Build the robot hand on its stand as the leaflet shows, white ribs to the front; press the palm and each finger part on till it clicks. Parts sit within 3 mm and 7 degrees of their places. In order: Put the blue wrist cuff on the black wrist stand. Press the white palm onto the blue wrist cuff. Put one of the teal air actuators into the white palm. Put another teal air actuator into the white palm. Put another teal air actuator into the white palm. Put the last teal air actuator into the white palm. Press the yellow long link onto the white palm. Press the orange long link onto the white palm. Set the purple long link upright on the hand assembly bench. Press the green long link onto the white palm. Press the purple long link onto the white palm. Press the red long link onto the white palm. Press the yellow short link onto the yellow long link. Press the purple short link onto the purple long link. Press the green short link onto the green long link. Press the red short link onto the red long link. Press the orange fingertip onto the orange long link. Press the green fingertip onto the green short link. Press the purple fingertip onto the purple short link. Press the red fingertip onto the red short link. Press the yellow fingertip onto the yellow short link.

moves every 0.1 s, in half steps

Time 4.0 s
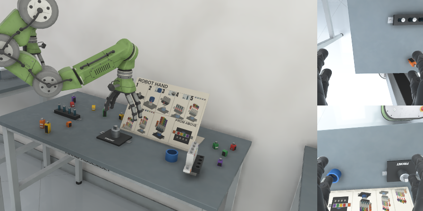C521 R473612522500600500414500550126t518426647i518574647m482574647r482426647e409576487 L334607633500600500586500449126t518574647i518426647m482426647r482574647e323565560

R499500497 L499498497
R511506499500498500500t500506500i500494500m500494500r500506500
R527516502500494500500t500512500i500489500m500489500r500511500e522504511
R554534509500482500500t500511500i500489500m500489500r500511500e538502519
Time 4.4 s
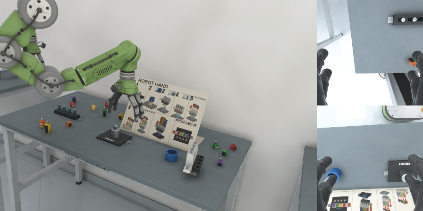C521 R476615522500600500412500548114t518435647i518565647m482565647r482435647e411576488 L333607633500600500586500449126t518574647i518426647m482426647r482574647e323565560

R582554514500466500500t500509499i500489499m500489499r500511499e559502525
R606568518501452498500t500506500i500489500m500489500r500511500
R620576518503446499500t500505500i500489500m500489500r500511500
R624578519503442497500t500505500i500488500m500488500r500512500
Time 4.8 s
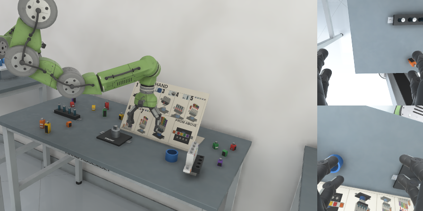C521 R498629526498600499401498516093t518443647i518553647m482553647r482447647e427577495 L334607633500600500586500449126t518574647i518426647m482426647r482574647e323565560

R624578519501442496500t500507500i500496500m500496500r500504500
R620576520502444494500t500508500i500496500m500496500r500504500
R614570518504448495500t500509500i500497500m500497500r500503500
R592556515504460495500t500502501i500490500m500490500r500510500 L498500499
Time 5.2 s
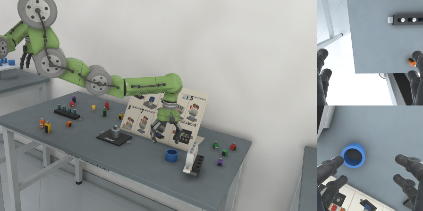C521 R522645530498600500403498478078t518453647i518547647m482547647r482453647e449575502 L334607633500600500586500449126t518574647i518426647m482426647r482574647e323565560

R564538510502476494500t500516499i500469495m500469495r500531495
R534520505502488494500t500501500i500501500m500501500r500499500
R512506502t500500499i500508500m500508500r500492500
hold
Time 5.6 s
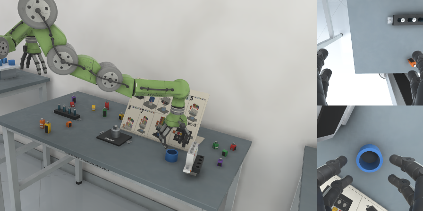C521 R529649531499600500405499470070t518456647i518541647m482541647r482459647e458571505 L334607633500600500586500449126t518574647i518426647m482426647r482574647e323565560

hold
hold
hold
R499518502
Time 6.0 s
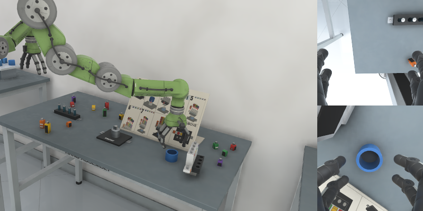C521 R529649532500600500405500470074t518455646i518545646m482545646r482455646e458572505 L334607633500600500586500449126t518574647i518426647m482426647r482574647e323565560

R499538502
R500552500498500499500
R500550500
R498540499500500500500
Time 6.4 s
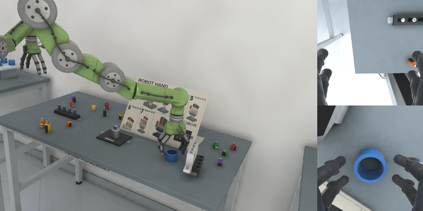C521 R529660532500600499405499470075t518455646i518545646m482545646r482455646e460572506 L334607633500600500586500449126t518574647i518426647m482426647r482574647e323565560

R496526499
R499512497
hold
hold
hold
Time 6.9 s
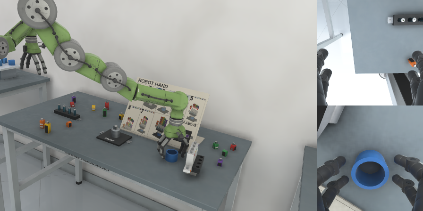C521 R529662532500600500405499470075t518455646i518545646m482545646r482455646e462572506 L334607633500600500586500449126t518574647i518426647m482426647r482574647e323565560

hold
R496498499
hold
R496496499
hold
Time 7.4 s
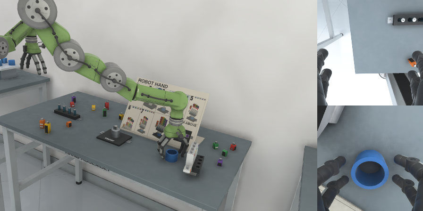C521 R529662532500600500405500470075t518455646i518545646m482545646r482455646e462572506 L334607633500600500586500449126t518574647i518426647m482426647r482574647e323565560

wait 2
Rt500506500i500494500m500494500r500506500
Rt500512500i500488500m500488500r500511500
Rt500512500i500488500m500488500r500512500
Rt500512500i500488500m500488500r500512500
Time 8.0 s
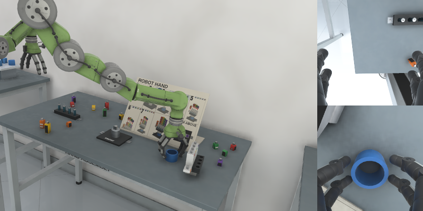C521 R529662532500600500405500470056t518465646i518536646m482536646r482463646e461572506 L334607633500600500586500449126t518574647i518426647m482426647r482574647e323565560

Rt500504499i500493499m500493499r500507499
Rt500517495i500475493m500475493r500525493
Rt500502500i500497500m500497500r500503500
Rt500510498i500486497m500486497r500515497
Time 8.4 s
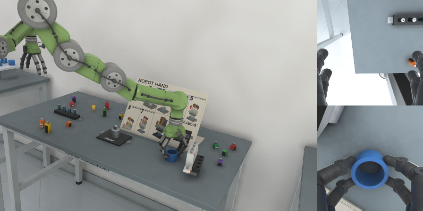C521 R529662532500600500405499470040t519471645i518527645m482528645r482472645e461572506 L334607633500600500586500449126t518574647i518426647m482426647r482574647e323565560

Rt500523493i500468488m500468488r500533488
Rt500532487i500457478m500456478r500544478
R496486499t500527490i500463483m500462483r500537483
R496468499t499520493i500471489m500470489r500529489
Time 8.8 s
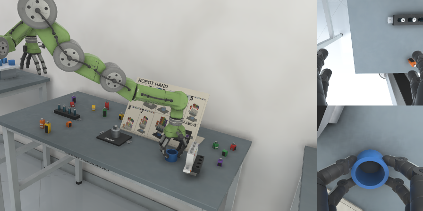C521 R529662532500600500405499470037t519473646i518526646m482527646r482474646e461572506 L334607633500600500586500449126t518574647i518426647m482426647r482574647e323565560

R498444499t499514496i500479493m500479493r500521493
R496422499t499510498i500485496m500484496r500515496
R480418508500494500500t499507498i500488497m500488497r500511497
R455428523500486500500t499506499i500491498m500490498r500509498
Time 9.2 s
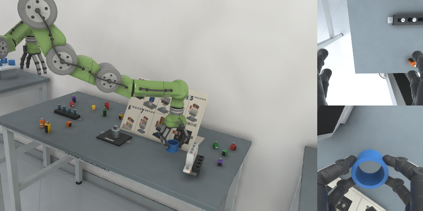C521 R528648532500600500405500469039t519472646i518527646m482527646r482472646e456572505 L334607633500600500586500449126t518574647i518426647m482426647r482574647e323565560

R423448542499476502500t499505498i500493498m500492498r500508498
R394464562499466502500
R375478573499460502500t500506498i500492498r500509498
R368482575499458502500t500509498i500488497m500487497r500513497
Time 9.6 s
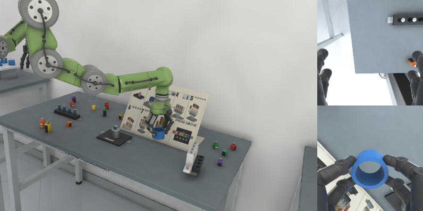C521 R509640544501600500414501450040t518471646i518527646m482528646r482472646e441576505 L334607633500600500586500449126t518574647i518426647m482426647r482574647e323565560

R366484574499456502500t500514496i500481494m500480494r500520494
R366486574499456502500i500480494r500521493
R368488575499456502500i500481494r500520494
R371490574499456502500t499512497i500483495m500482495r500517495
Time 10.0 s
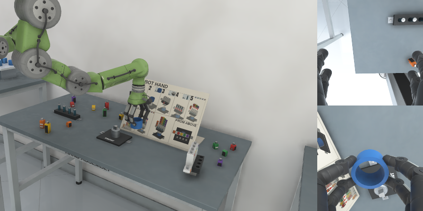C521 R482637559501600500433501426038t519472646i518527646m482527646r482473646e426579505 L334607633500600500586500449126t518574647i518426647m482426647r482574647e323565560

R377498569501460503500t499510497i500484495m500484495r500516495
R392510562501466503500i500485496m500485496r500515496
R421524544501478503500t500509498i500486496r500514496
R457536522501488503500
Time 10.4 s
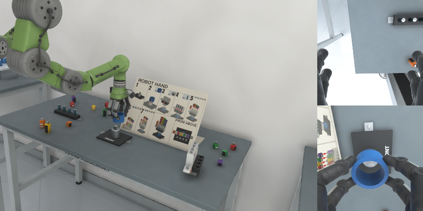C521 R461639571501600500452500412039t519472646i518527646m482527646r482473646e419580507 L334607633500600500586500449126t518574647i518426647m482426647r482574647e323565560

R485530506t500510498
R496516499
hold
Rt499509498i501487497m501487497r501513497
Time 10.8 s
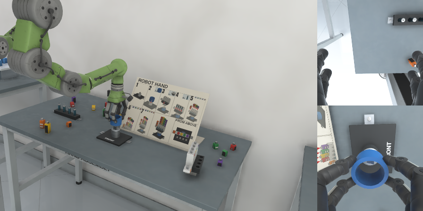C521 R459643572500600500453500412039t519472646i518527646m482527646r482472646e418581506 L334607633500600500586500449126t518574647i518426647m482426647r482574647e323565560

Rt499508498i501488497m501488497r501512497
R501502498500498500500t499507498i501490497m501489497r501511497
R501508498i501491497m501490497r501510497
R501514496502500501500i501491498r501510498
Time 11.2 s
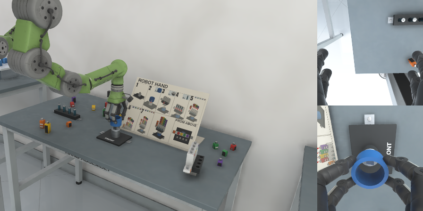C521 R459644572500600500454500411039t519472646i518527646m482528646r482472646e418582507 L334607633500600500586500449126t518574647i518426647m482426647r482574647e323565560

R501520498i501489498m501488497r501512497
R501522498t500510497i501486496m501485496r501515496
R499520497i501484496m501484496r501516496
R499520497i501485496m501484496r501515496
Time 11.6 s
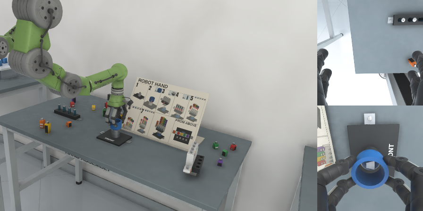C521 R459648572500600501454500411039t519472646i518527646m482527646r482473646e418583506 L334607633500600500586500449126t518574647i518426647m482426647r482574647e323565560

R499524497i501486496m501485496r501515496
R501526498i501486496m501486496r501514496
R499528497
R501528498t499509498i501487497r501513497
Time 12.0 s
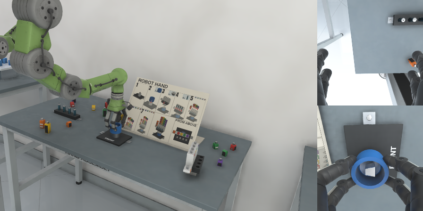C521 R459654572500600501454500411039t519472646i518527646m482527646r482473646e419585506 L334607633500600500586500449126t518574647i518426647m482426647r482574647e323565560

R499530497
R499524497
R499518497t499509498i501488497m501487497r501513497
R501510498t499508498i501488497m501488497r501512497
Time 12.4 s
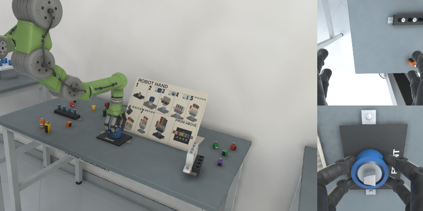C521 R459659572500600501454500411039t519472646i518527646m482527646r482472646e419586507 L334607633500600500586500449126t518574647i518426647m482426647r482574647e323565560

Ri501489497m501488497r501512497
R500500500i501489497m501488497r501512497
Rt500508498i501489497m501488497r501512497
hold
hold
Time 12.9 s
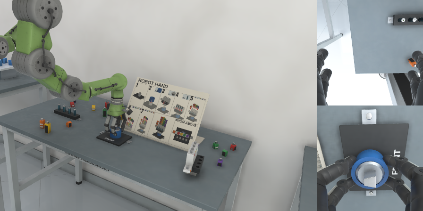C521 R459660572500600501454501411039t519472646i518527646m482527646r482472646e419586507 L334607633500600500586500449126t518574647i518426647m482426647r482574647e323565560

hold
hold
R499500496
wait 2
R501498498
hold
Rt499506498i501492498m501491498r501509498 L501500498t500497500i500503500m500503500r500497500
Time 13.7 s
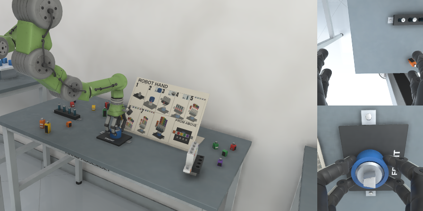C521 R459660572500600501454501411039t519472646i518527646m482527646r482472646e419586507 L334607633500600500586500449126t518574647i518426647m482426647r482574647e323565560

Rt500502499i500497499m500497499r500503499 L510506501500506500500t500492500i500509500m500509500r500491500
Rt500499500i500501500m500501500r500499500 L523514506497514501500t500488500i500512500m500512500r500488500
Rt500499500i500501500m500501500r500499500 L542526512494534504500t500489500i500511500m500511500r500489500
Rt500498500i500502500m500502500r500498500 L557534519491552508500t500492500i500511500m500511500r500489500
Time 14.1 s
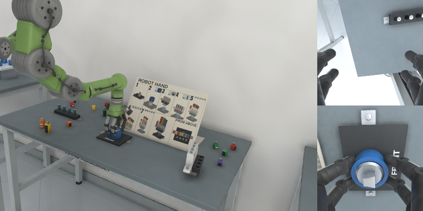C521 R459660572500600501454501411043t519470646i518529646m482529646r482470646e419586507 L340611635497600497577500436106t518561647i518439647m482439647r482561647e325566563

Rt500498500i500502500m500502500r500498500 L568542522490570511500t500494500i500511500m500511500r500489500
Rt500494500i500506500m500506500r500494500 L576546525491580514500t500495500i500511500m500511500r500489500
Rt500490500i500511500m500511500r500490500 L579550523493586515500t500495500i500511500m500511500r500489500
R499496497 L579550523495588515500t500493500i500511500m500511500r500489500
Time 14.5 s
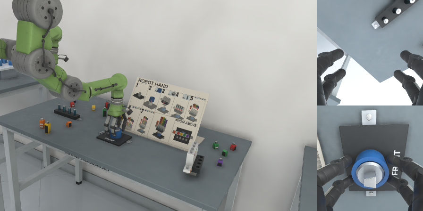C521 R459660572500600501454501411058t519462646i518536646m482536646r482463646e419586507 L355621641484599495530500405086t518554647i518452647m482452647r482548647e334569572

R499482497 L579548522499588516500t500492500i500511500m500511500r500489500
R501466496 L579548522501586517500t500491500i500512500m500512500r500488500
R513450494500506500500i500501501 L577550521505588518500t500491500i500512500m500512500r500488500
R527442488499516502500 L575548520507586517500t500491500i500512500m500512500r500488500
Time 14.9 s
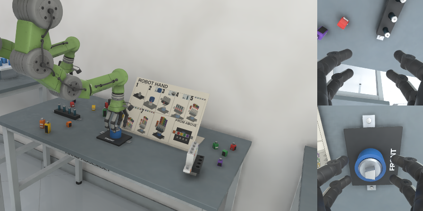C521 R461652571500600501451501413065t519459646i518541646m482541646r482460646e418585506 L371632646472596508470499405062t518543647i518466647m482466647r482534647e345574576

R555444478499534502500 L572544519510578514500t500492500i500512500m500512500r500488500
R584452468498550499500 L564540517510568509500t500489500i500512500m500512500r500488500
R606462459498564499500 L548532514508546507500t500488500i500506500m500506500r500494500
R618468454498574499500 L532522511506526502500t500488500i500505500m500505500r500495500
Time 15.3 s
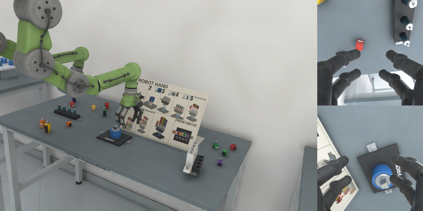C521 R479643565500600501422500437065t519459646i518541647m482541646r482460646e425582507 L383639650471593524434499425037t518530647i518477647m482477647r482523647e352577575

R624470454498578499500 L515510505t500497499i500503499m500503499r500497499
R624470454498576499500 L504502499503504499500t500490496i500517494m500517494r500483494
R622470454500576500500 L499500497t500497500i500501500m500501500r500499500
R620470453501576498500 Lt500497501r500503501
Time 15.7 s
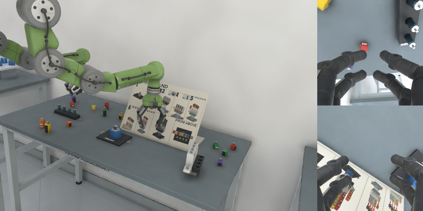C521 R505638555499600501401499487065t519459646i518541647m482541646r482460646e440577510 L384640650472593526432500427021t518522645i518485645m482485645r482515645e352578574

R622470454499578497500 Lt500499502
R620470455499574497500 Li500496501m500496501r500504501
R610472458499566497500
R592476463499552497500
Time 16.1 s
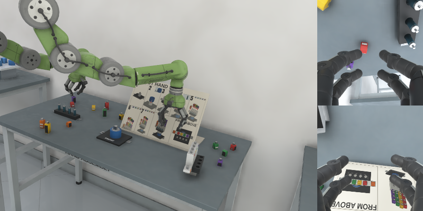C521 R529632546499600500407499537065t519459646i518541647m482541646r482460646e458568512 L384640650472593526432500427026t518521647i518479647m482479647r482521647e352578574

R567480474501534498500
R543486484501518498500
R520492492
hold
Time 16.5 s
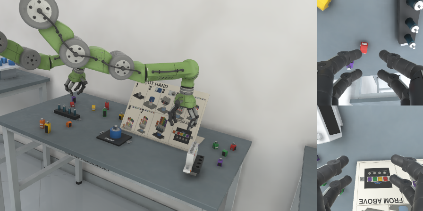C521 R538630543499600500412499548065t519459646i518541647m482541646r482460646e467561512 L384640650472593526432500427026t518521647i518479647m482479647r482521647e352578574

hold
R496496501
hold
hold
R494498500 L496498499
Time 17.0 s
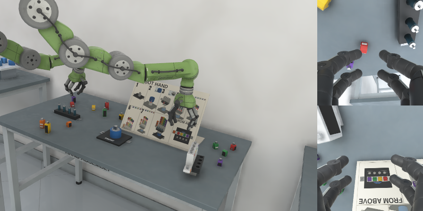C521 R538630543500600500412500547065t519459646i518541647m482541646r482460646e467561512 L384640650472593526432500427026t518521647i518479647m482479647r482521647e352578574

hold
hold
L496498499
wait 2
B498497500
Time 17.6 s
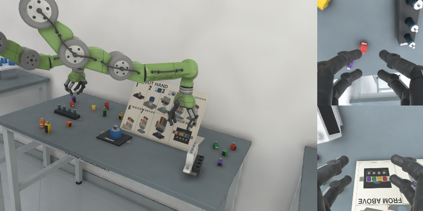C521 R537630544500600500412500547065t519459646i518541647m482541646r482460646e466562512 L384640650472593526432500427026t518521647i518479647m482479647r482521647e352578574

B491488500
B480476500
B471465500
B466457500
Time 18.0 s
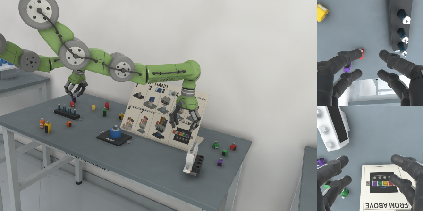C521 R540630535500600499412501547065t519459646i518541647m482541646r482460646e470562502 L387641642473593525432500427026t518521647i518479647m482479647r482521647e355578564

B464455500
B466457500
B472465500
B482477500
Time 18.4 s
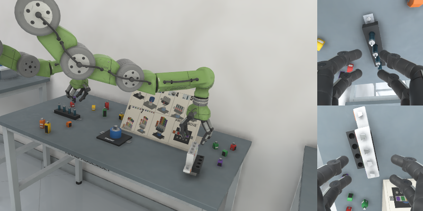C521 R550630511500600501412499547065t519459646i518541647m482541646r482460646e478562482 L396639618472592527432501427026t518521647i518479647m482479647r482521647e364578544

B492490500
hold
hold
hold
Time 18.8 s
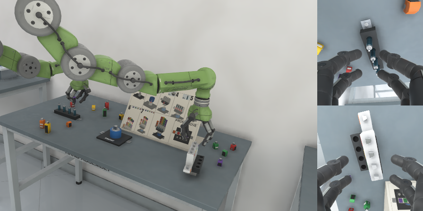C521 R550630511500600500412500547065t519459646i518541647m482541646r482460646e479562479 L396641618472593526432500427026t518521647i518479647m482479647r482521647e365578541

hold
hold
hold
hold
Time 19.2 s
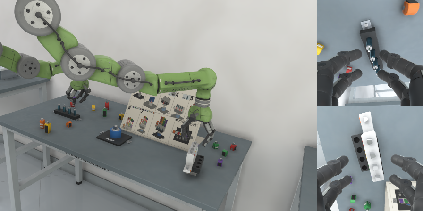C521 R550630509500600500412500547065t519459646i518541647m482541646r482460646e479562478 L397640616472592526432500427026t518521647i518479647m482479647r482521647e365578540

hold
hold
hold
R494506500500490500500t500505501i500495500m500495501r500505501
